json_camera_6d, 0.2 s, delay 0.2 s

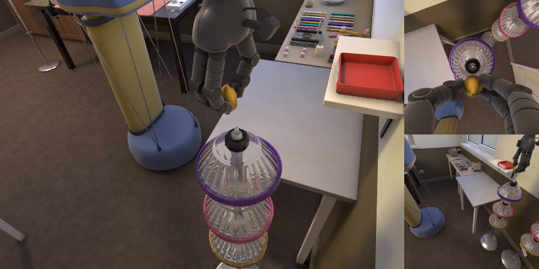R 50 -74 483, 11 69 71, -71 55 -43, 25, tips 0 -24 176, 15 22 178, -15 24 178. Base. Camera 1500, -10 -69 -71
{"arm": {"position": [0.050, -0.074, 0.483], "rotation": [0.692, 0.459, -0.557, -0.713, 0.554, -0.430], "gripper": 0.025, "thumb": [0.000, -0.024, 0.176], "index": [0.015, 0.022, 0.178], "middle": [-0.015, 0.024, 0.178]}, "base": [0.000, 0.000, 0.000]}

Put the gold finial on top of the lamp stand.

{"arm": {"position": [0.054, -0.066, 0.485], "rotation": [0.693, 0.466, -0.550, -0.714, 0.548, -0.436], "gripper": 0.010, "thumb": [0.000, -0.004, 0.169], "index": [0.015, 0.007, 0.173], "middle": [-0.015, 0.008, 0.172]}, "base": [0.000, 0.000, 0.000]}
